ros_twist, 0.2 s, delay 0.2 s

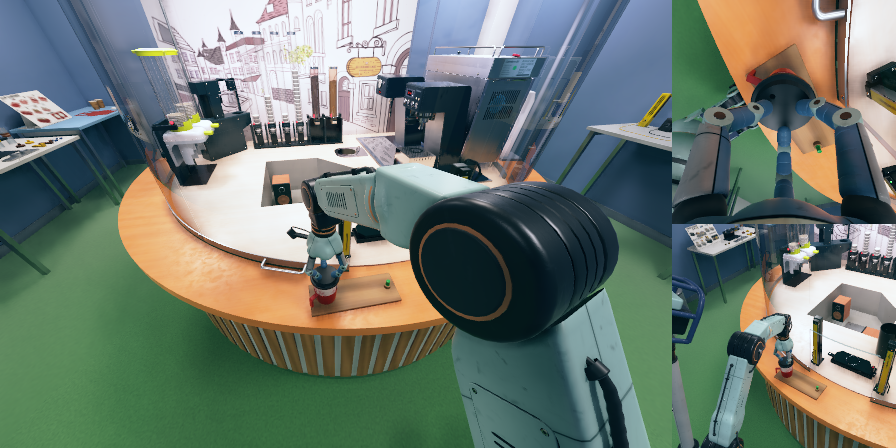R 483 222 120, 1 1 -100, 64 -77 0, 32, tips 0 -23 146, 21 12 146, -21 12 146. Base. Camera 67 206 613, 79 -3 -62, -3 -100 0

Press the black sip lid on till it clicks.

twist: {linear: {x: -0.001, y: -0.002, z: 0.042}, angular: {x: 0.00, y: 0.00, z: 0.00}}
gripper: {position: 0.000}
thumb: {thumb_x: 0.000, thumb_y: 0.037, thumb_z: -0.018}
index: {index_x: -0.045, index_y: -0.031, index_z: -0.033}
middle: {middle_x: 0.049, middle_y: -0.031, middle_z: -0.029}
cmd_vel: {linear: {x: 0.000, y: 0.000}, angular: {z: 0.00}}
